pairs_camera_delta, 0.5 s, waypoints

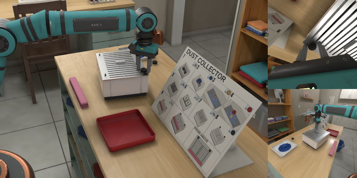R 42 -87 1338, -1 84 54, -91 -22 34, 37. Camera 775, 1 -84 -54

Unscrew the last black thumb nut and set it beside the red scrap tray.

position x=+0 y=-1 z=+0 rotation rx=-0.2 ry=+51.2 rz=+32.3
